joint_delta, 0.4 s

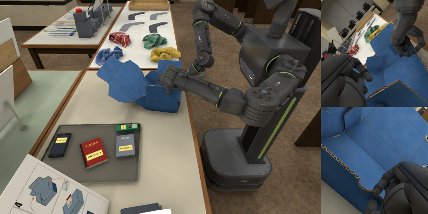R joints 120 8 -126 120 62 -69 128, 458 -2 53, 7 0 -100, 99 -14 7, 0, tips 15 30 89, 17 42 90, 5 38 52, -8 36 47, -18 35 43. L joints 95 50 -93 89 134 -55 -61, 545 126 142, 9 -25 -96, -7 96 -25, 26, tips 13 -13 90, 13 -66 91, 5 -36 63, -8 -34 55, -18 -33 50. Torso joints 565. Base. Camera 596 844 642, -2 -76 -65, -100 2 1

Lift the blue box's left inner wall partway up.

R495498497496498502500501t501513494i502489493m500500500r500500500l500500500 L491470500524472543543499t502500500i500500500m500500500r500500500l499500501 B500500500
